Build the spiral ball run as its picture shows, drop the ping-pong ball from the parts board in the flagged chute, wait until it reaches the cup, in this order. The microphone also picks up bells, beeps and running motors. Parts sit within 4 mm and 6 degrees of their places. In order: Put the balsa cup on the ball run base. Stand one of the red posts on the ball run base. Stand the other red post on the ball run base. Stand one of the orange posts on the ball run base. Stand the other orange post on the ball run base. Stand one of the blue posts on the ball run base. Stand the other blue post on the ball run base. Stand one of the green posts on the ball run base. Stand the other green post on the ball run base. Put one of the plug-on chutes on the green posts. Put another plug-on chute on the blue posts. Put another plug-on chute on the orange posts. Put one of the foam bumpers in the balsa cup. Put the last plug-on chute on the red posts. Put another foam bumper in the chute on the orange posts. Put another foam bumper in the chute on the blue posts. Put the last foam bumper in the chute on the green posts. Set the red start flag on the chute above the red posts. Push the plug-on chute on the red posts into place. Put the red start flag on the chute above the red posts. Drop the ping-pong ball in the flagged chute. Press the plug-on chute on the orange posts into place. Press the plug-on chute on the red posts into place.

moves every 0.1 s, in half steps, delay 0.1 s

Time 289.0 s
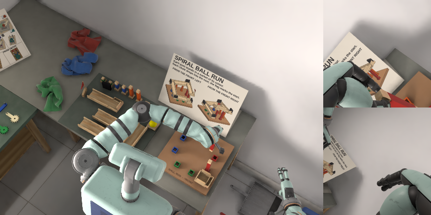C561 R624863369501582557502443582081t513490603i518589604m503590605e587883282 L569890425499600500447499415005t513473604i513450605m505462553e486838431

L516544486t502487496i502513496
L501528496
L496506499
hold
hold
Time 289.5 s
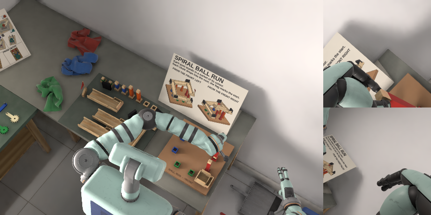C561 R624862369501582557502443582081t513490603i518589604m503590605e587883282 L572896423500600500447500415005t513473604i513450605m505462553e488843428

hold
hold
L496496501
hold
hold
hold
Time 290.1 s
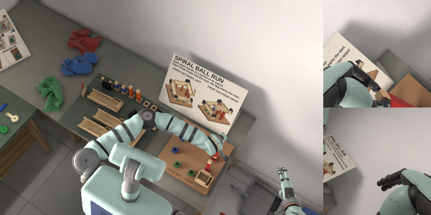C561 R624862369501582557502443582081t513490603i518589604m503590605e587883282 L572896423500600500447500415005t513473604i513450605m505462553e488843429

L495498497502498499500
L493502494505496497500
L493506496
L494510498
L496514499
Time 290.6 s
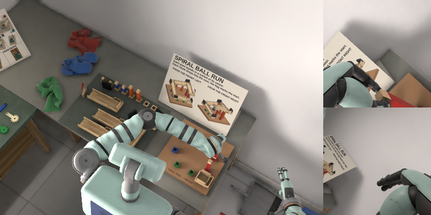C561 R624862369501582557502443582081t513490603i518589604m503590605e587883282 L571898423501600502448502414005t513473604i513450605m505462553e488843429

L498514499
L496512501501500498500
L494512500499500498500
L496506501499500498500
hold
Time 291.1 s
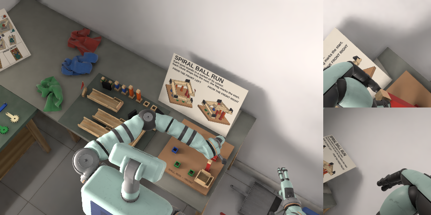C561 R624862369501582557502443582081t513490603i518589604m503590605e587883282 L571902423502600501448502414005t513473604i513450605m505462553e488846429

hold
L497496497t502490497i502510497
L496494499t500497499i500503499
L496494499t500501500i500499500
L496494499t500501500
L496494499t500502500i500498500
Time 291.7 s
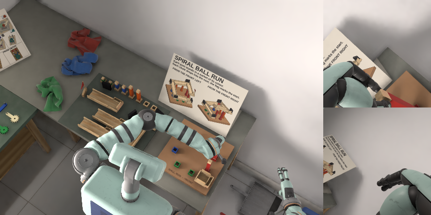C561 R624862369501582557502443582081t513490603i518589604m503590605e587883282 L571902423502600501448502414007t513475604i513448606m505462553e488846429

L496488499t500502500i500498500
L490464506t500506500i500494500m500500501
L479442515t500508500i500491500m500499503
L454448533m500500504e461464537
L430468554t500504500m500500505e440472555
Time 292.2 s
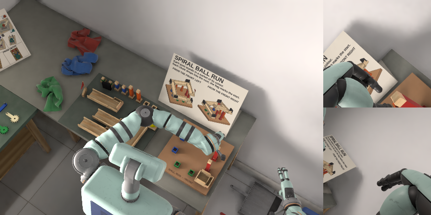C561 R624862369501582557502443582081t513490603i518589604m503590605e587883282 L566893427503600502448503414019t513482605i513440606m505462555e483839434

L421484564i500499500m500500505
L419496566m500501504
L417502565m500501504
L417504563499500504500
L419506564
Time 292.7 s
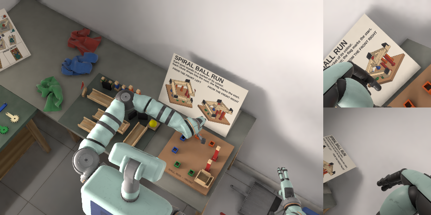C561 R624862369501582557502443582081t513490603i518589604m503590605e587883282 L544892445502600501448503415020t513483605i513439606m505463562e461837450

L419508566
L419508566
L419508566
L419508564
L419508564498500501500
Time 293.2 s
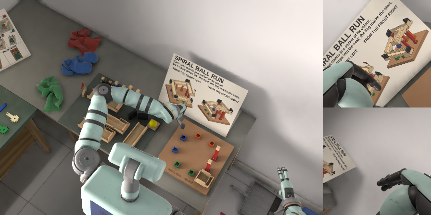C561 R624862369501582557502443582081t513490603i518589604m503590605e587883282 L523895464502600501448502415020t513483605i513439606m505463562e436840457

L419508564
L419508564
L419506564
L419506564
L419508564e441496487
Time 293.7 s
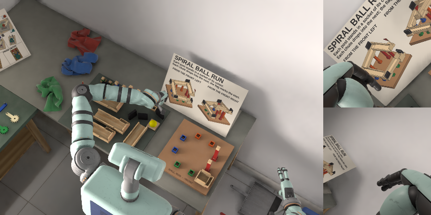C561 R624862369501582557502443582081t513490603i518589604m503590605e587883282 L501898482501600500448501415020t513483605i513439606m505463562e414842456

L419508564e446498486
L420508562499500502500e450502485
L419510564e457502485
L419510564
L422512562
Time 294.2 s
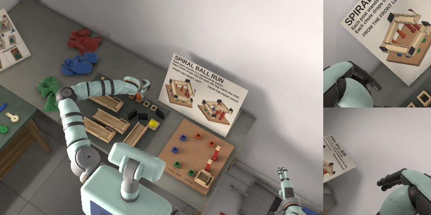C561 R624862369501582557502443582081t513490603i518589604m503590605e587883282 L479901501500600500448500415020t513483605i513439606m505463562e399841452

L424516561
L430522556
L443532543
L462536527
L480522513
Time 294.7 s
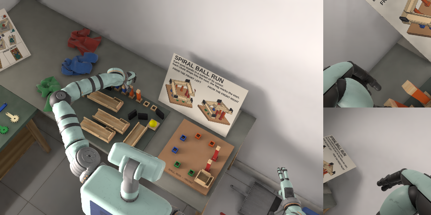C561 R624862369501582557502443582081t513490603i518589604m503590605e587883282 L463909515500600499448500415020t513483605i513439606m505463562e395845450

hold
hold
hold
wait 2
L501498498
L501498496
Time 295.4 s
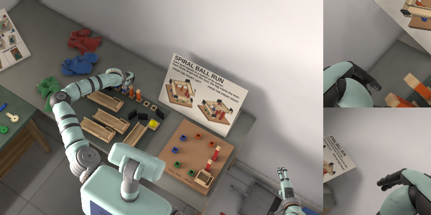C561 R624862369501582557502443582081t513490603i518589604m503590605e587883282 L462910515500600500448500415020t513483605i513439606m505463562e395846450

hold
hold
L500506500500502500500t500497500i500504500
L500514500t500495500i500506500
L498518499t500495500i500506500
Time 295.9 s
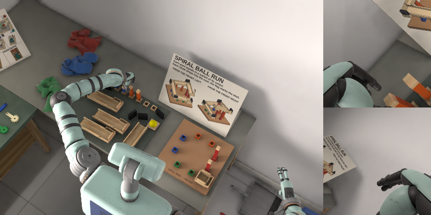C561 R624862369501582557502443582081t513490603i518589604m503590605e587883282 L463911515500600500447500415018t513482605i513440606m505463562e395847450

L499518498t500495500i500506500
L499512498t500496500i500506500
L499508498t499496500i500506500
Lt500496500i501507500
Lt500495500i501507500
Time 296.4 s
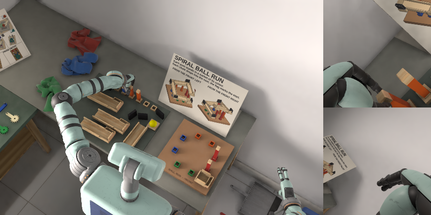C561 R624862369501582557502443582081t513490603i518589604m503590605e587883282 L463916515500600500447500415008t513476605i513449606m505463562e396848450

L498498499t500497499i500504498
Lt501492497i501509496m500500498
Lt501487495i502513494m500500497
L501492498t501486496i502513495
L501462498t501486496m500500497
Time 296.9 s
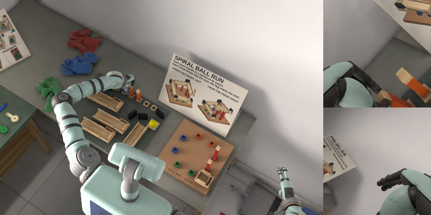C561 R624862369501582557502443582081t513490603i518589604m503590605e587883282 L463916515500600500447500415005t513475604i513451605m505463560e396848450

L501430498m500500497
L504410493
L511400488m500500497
L525400482e510458501
L538408475
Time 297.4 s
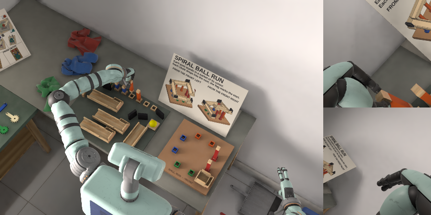C561 R624862369501582557502443582081t513490603i518589604m503590605e587883282 L465895513500600500447500415005t512475604i513451605m506463556e394838449

L553422464m500500498
L565440455
L576458447
L581476443t502487496m500499498
L583494443
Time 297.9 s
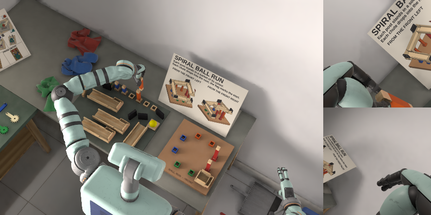C561 R624862369501582557502443582081t513490603i518589604m503590605e587883282 L483878502500600500447500415005t512475604i513451605m506463554e403833452

L583504443
L583510443
L584514441e575496515
L581514443e576496511
L581512443
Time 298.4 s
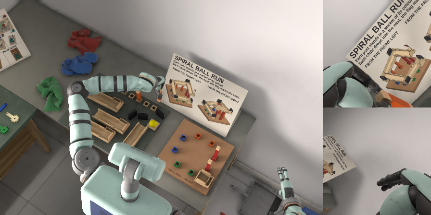C561 R624862369501582557502443582081t513490603i518589604m503590605e587883282 L506881485500600500447500415006t513475604i513451605m506462553e421832456

L581514443
L581514443
L583512443
L583514443
L581514443
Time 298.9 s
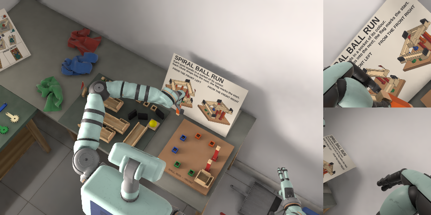C561 R624862369501582557502443582081t513490603i518589604m503590605e587883282 L532886468500600500447499415006t513475604i513451605m506462553e445834455

L581514443
L581516445
L579518444
L579520444
L576526445
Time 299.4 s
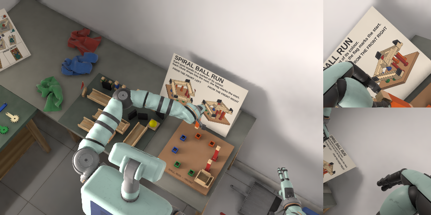C561 R624862369501582557502443582081t513490603i518589604m503590605e587883282 L553891453499600500447499415006t513475604i513451605m506462553e469838445

L569534450
L558540459
L535546476
L511546488
L499526498e508514494
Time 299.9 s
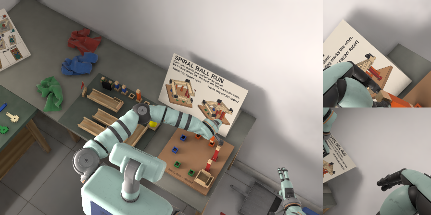C561 R624863369501582557502443582081t513490603i518589604m503590605e587883282 L569903442499600500447499415006t513475604i513451605m506462553e483847435

hold
hold
L498498499
L498498499
hold
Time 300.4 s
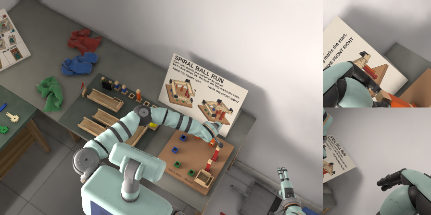C561 R624862369501582557502443582081t513490603i518589604m503590605e587883282 L569905442500600500447500415006t513475604i513451605m506462553e483847435

L494498498502496499500
L494500498505494497500
L496500499
L496502499
L496506499
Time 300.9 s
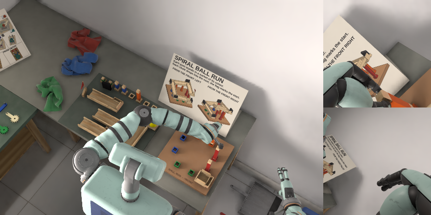C561 R624862369501582557502443582081t513490603i518589604m503590605e587883282 L569906442501600502449502414006t513475604i513451605m506462553e483847435

L496510499
L496510499
L498510499
L496512499
L495512497502500499500
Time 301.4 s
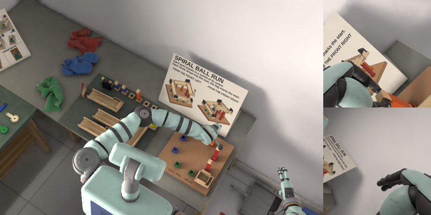C561 R624862369501582557502443582081t513490603i518589604m503590605e587883282 L569910443501600502449502414006t513475604i513451605m506462553e483850434

L497506497
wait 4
L496496499
hold
L496496501
hold
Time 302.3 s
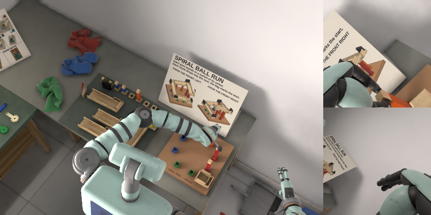C561 R624862369501582557502443582081t513490603i518589604m503590605e587883282 L569911442502600503449503414006t513475604i513451605m506462553e483850434

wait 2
Lt501493498i501506498
L496494499t499500500i500501500
Lt500501500i500499500
L496494499t500502500i500499500
L498492499t501502500i500498500
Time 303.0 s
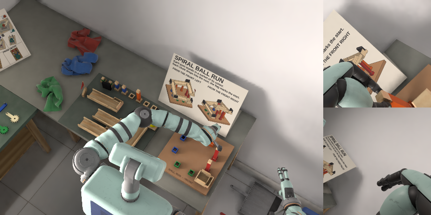C561 R624862369501582557502443582081t513490603i518589604m503590605e587883282 L568911442502600503449503414009t512477604i513450606m506462553e483850435

L496488499t500502500i499497500
L486464505t500508500i499489500m500502503
L474440514t500507500i500490500m500501503
L448446534t500504500m500501506
L420464552m500500505e431468552
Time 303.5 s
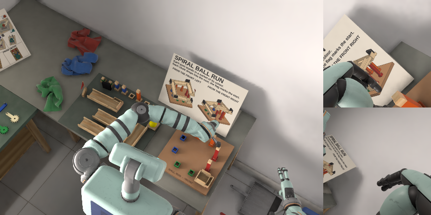C561 R624862369501582557502443582081t513490603i518589604m503590605e587883282 L563901447502600503449504414020t513483604i513439606m506463556e477844440

L408480559498500501500m500500505
L406490560m500500504
L406496560
L408498561
L408502561
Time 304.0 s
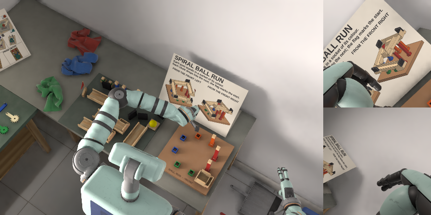C561 R624862369501582557502443582081t513490603i518589604m503590605e587883282 L538899464502600502449503414020t513483604i513438606m506463562e452840454

L406502560498502501500
L406504560
L408504561499500502500e416500507
L408502561e423492501
L408502561498500501500e422496496
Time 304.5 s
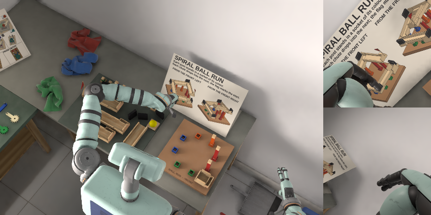C561 R624862369501582557502443582081t513490603i518589604m503590605e587883282 L510901483501600501448502414020t513483604i513438606m506463562e427840457

L408502559
L408502561499500502500
L408506561499500502500
L408508559
L411510557
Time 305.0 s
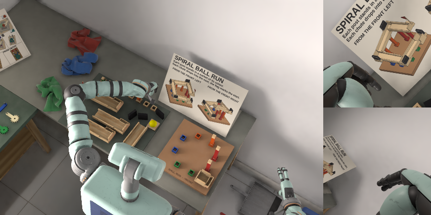C561 R624862369501582557502443582081t513490603i518589604m503590605e587883282 L488903498500600500448501415020t513483604i513438606m506463562e407840454

L416516554
L433528542498500501500
L454536527
L476524514
hold
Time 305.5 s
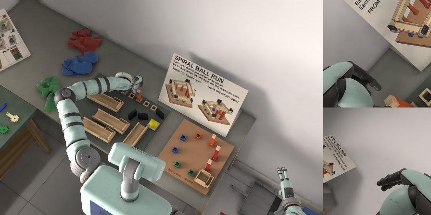C561 R624862369501582557502443582081t513490603i518589604m503590605e587883282 L473910509500600499448499415020t513483604i513438606m506463562e400843452

L499496498502500501500
hold
hold
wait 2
L501498498
hold
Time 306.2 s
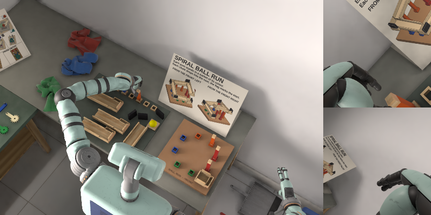C561 R624862369501582557502443582081t513490603i518589604m503590605e587883282 L473910509500600500448500415020t513483604i513438606m506463562e400843452

hold
hold
L501506498501502498500t500495500i500506500
L501516498501504498500
L498520499i500506500
L498518499t500496500i500506500
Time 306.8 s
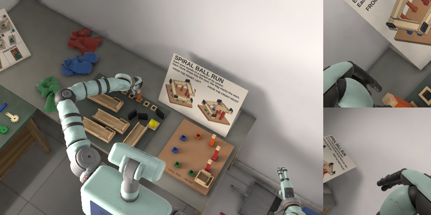C561 R624862369501582557502443582081t513490603i518589604m503590605e587883282 L473913509500600500446500416014t513479604i513443606m506463562e400845452

L499514498t500496500i500506500
L499508498t500496500i500507500e511500505
L498502499t500496500i501507500
Lt500498500i501504500
L499498498t500495499i501506498
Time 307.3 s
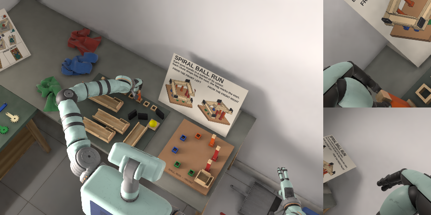C561 R624862369501582557502443582081t513490603i518589604m503590605e587883282 L473916509500600500446500416007t513476605i513450606m506463562e401845453

Lt501490497i502511496m500500498
Lt501486495i502514494m500500497
L498492499
L503462497t501485495i502515494m500500497
L511430490m500500497
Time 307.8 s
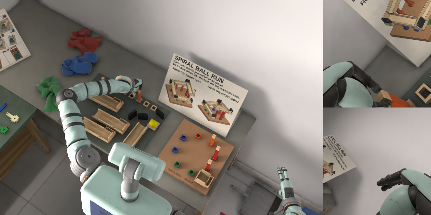C561 R624862369501582557502443582081t513490603i518589604m503590605e587883282 L473915509500600500446500416005t513475604i513452605m506463559e401844452

L534424474t501486496
L559432456
L576452445m500500497
L586470440
L588482438
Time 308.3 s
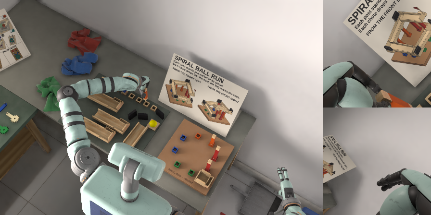C561 R624862369501582557502443582081t513490603i518589604m503590605e587883282 L488898498500600500446500416005t513475604i513452605m506463556e408838454

L588488438t502485496i502514495m500500498e570494516
L587492436e575494513
L587494436e580500511
L587496436e585500506
L587498436
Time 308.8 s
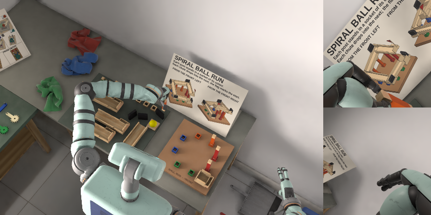C561 R624862369501582557502443582081t513490603i518589604m503590605e587883282 L513896481500600500446500416005t513474604i513451606m506463553e429837457

L588496438
L588498438
L587500438
L585504437500498500500
L579510442
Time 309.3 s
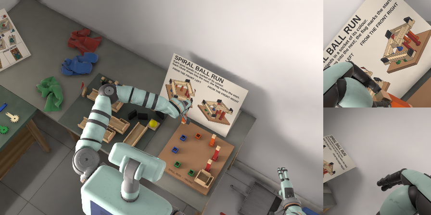C561 R624862369501582557502443582081t513490603i518589604m503590605e587883282 L538897463499600500447500415005t513474604i513451606m506463553e455838453

L571518448501500498500
L546530465
L522538481e531524485
L506524493
L498506499
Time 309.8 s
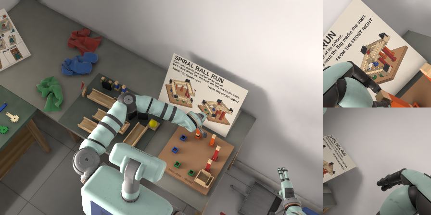C561 R624862369501582557502443582081t513490603i518589604m503590605e587883282 L552905453499600500447499415005t513474604i513451606m506463553e467843447

hold
L496498499
hold
L496498499501498496500
L494500500503496495500
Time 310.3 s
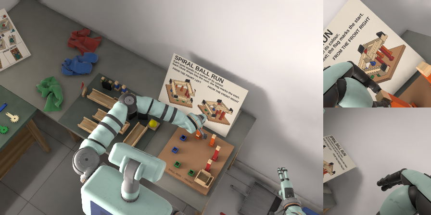C561 R624862369501582557502443582081t513490603i518589604m503590605e587883282 L552905453500600500447500415005t513474604i513451606m506463553e467843447

L494502500
L496502499
L498506499
L498510499
L496510499
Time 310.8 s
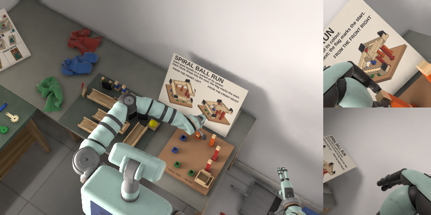C561 R624862369501582557502443582081t513490603i518589604m503590605e587883282 L552908453502600501449502414005t513474604i513451606m506463553e467845447

L496510499
L497512497502500499500
L497512497
hold
L498498499501500498500
